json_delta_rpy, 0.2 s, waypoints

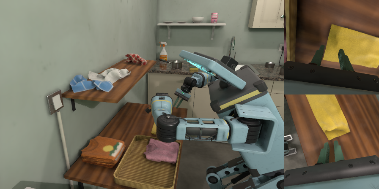R 420 -262 878, 42 48 -77, 91 -17 38, 14. L 480 12 844, 0 -9 -100, 7 -99 9, 40. Base. Camera 321 1062 1491, 24 -90 -37, -97 -26 -1

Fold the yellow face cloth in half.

{"right": {"position": {"x": 0.1, "y": 0.0, "z": 0.0}, "rotation": {"roll": 0.0, "pitch": -0.1, "yaw": 0.0}}, "left": {"position": {"x": 2.3, "y": 0.0, "z": -13.9}, "rotation": {"roll": 0.1, "pitch": 0.5, "yaw": 0.0}}, "base": {"forward": 0.0, "left": -0.1, "turn_left": 0.0}}
